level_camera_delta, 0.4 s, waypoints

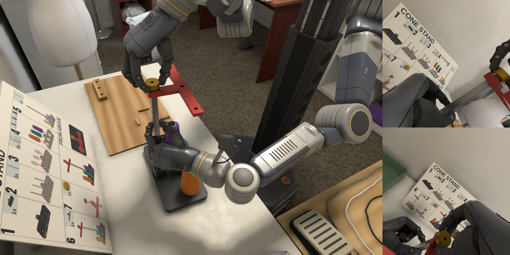R -71 309 422, 0 100 0, -89 0 -45, 22, tips 14 26 124, 24 62 126, 7 64 125, -10 40 60, -21 40 54. L -69 432 419, -39 0 92, 92 0 39, 1, tips 16 -36 125, 16 -58 125, 7 -45 63, -10 -43 56, -22 -42 51. Base. Camera 663, 2 72 69, 100 -3 0

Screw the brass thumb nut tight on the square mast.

R500500499500523500503t500498500i500501500m500502500r500500500l500500500 L499504499500500499499t499470487i506530484m500500500r500501500l500500500 B500500500
